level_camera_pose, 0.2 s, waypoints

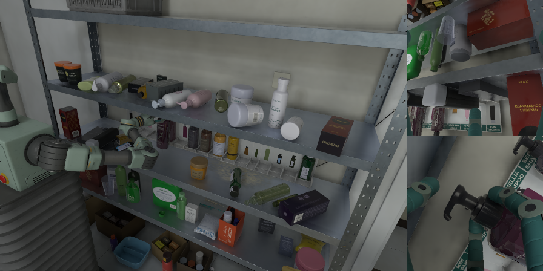R -217 541 1386, 68 -6 73, 3 100 6, 55, tips 0 -52 147, 22 13 151, -25 15 152. L -930 740 1302, 43 85 30, -85 27 45, 142, tips 0 82 147, 71 -41 147, -71 -41 147. Base. Camera 1766, 2 44 90, 100 -5 0
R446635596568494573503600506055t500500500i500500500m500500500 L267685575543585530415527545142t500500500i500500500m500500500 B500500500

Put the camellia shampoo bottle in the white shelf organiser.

R454634603566494574503600506040i486492495m515491495
